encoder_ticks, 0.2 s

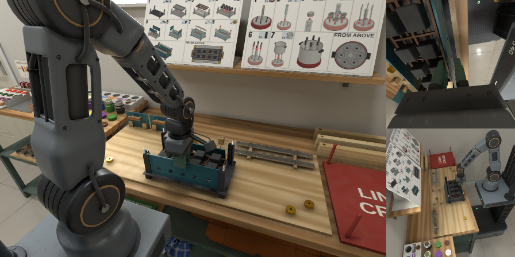R joints 13 5 139 0 36 76, 346 -66 126, 0 0 -100, -100 -2 0, 19. Torso joints 534. Base. Camera -120 -298 560, 79 32 -52, 36 -93 -3
2197,2109,3626,2048,2454,2913,19,534,0,0,2048

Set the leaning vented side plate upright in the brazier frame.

2193,2067,3599,2052,2518,2914,19,534,0,0,2048
